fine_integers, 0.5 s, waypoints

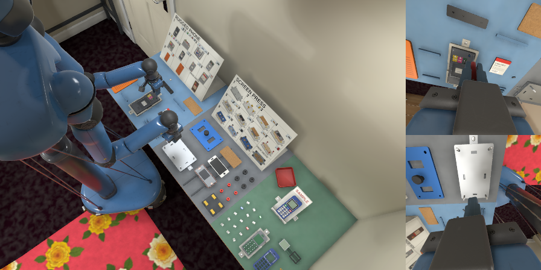R 366 -271 136, 0 0 -100, -99 -15 0, 0. L 465 41 96, 0 0 -100, 11 -99 0, 14. Base. Camera 151 -775 1407, 25 31 -92, 79 -62 0
36631,-27074,13565,23815,-20396,8,0,46451,4117,9580,-31344,-1729,15,1378,0,0,0

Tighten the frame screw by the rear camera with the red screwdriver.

36675,-27122,13557,23812,-20395,-8,38,46432,3911,9345,-29358,11291,71,48,-10,-63,-2
